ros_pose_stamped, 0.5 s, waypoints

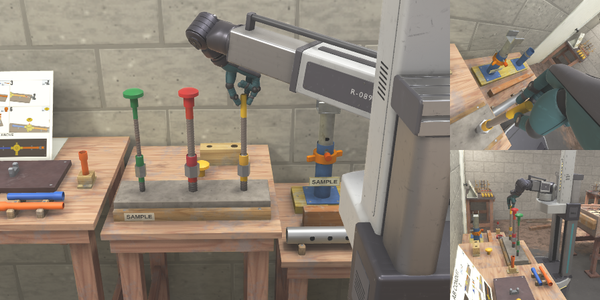R 495 406 1086, 0 -2 -100, 44 -90 1, 12, tips 14 32 122, 24 59 122, 5 59 123, -8 28 65, -17 31 56. Base. Camera -830 449 1566, 90 1 -43, 0 -100 -2
pose: {position: {x: 0.4945, y: 0.4059, z: 1.0859}, orientation: {x: 0.974, y: 0.226, z: -0.002, w: 0.008}}
gripper: {position: 0.0121}
thumb: {thumb_x: 0.0141, thumb_y: 0.0322, thumb_z: 0.1216}
index: {index_x: 0.0239, index_y: 0.0592, index_z: 0.1222}
middle: {middle_x: 0.0050, middle_y: 0.0592, middle_z: 0.1233}
ring: {ring_x: -0.0076, ring_y: 0.0281, ring_z: 0.0648}
little: {little_x: -0.0169, little_y: 0.0306, little_z: 0.0565}
base: {forward: 0.0000, left: 0.0000, turn_left: 0.000}

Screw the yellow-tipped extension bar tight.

pose: {position: {x: 0.4947, y: 0.4060, z: 1.0859}, orientation: {x: 0.919, y: 0.394, z: -0.002, w: 0.003}}
gripper: {position: 0.0240}
thumb: {thumb_x: 0.0149, thumb_y: 0.0284, thumb_z: 0.1223}
index: {index_x: 0.0238, index_y: 0.0670, index_z: 0.1222}
middle: {middle_x: 0.0062, middle_y: 0.0669, middle_z: 0.1226}
ring: {ring_x: -0.0086, ring_y: 0.0301, ring_z: 0.0733}
little: {little_x: -0.0180, little_y: 0.0310, little_z: 0.0652}
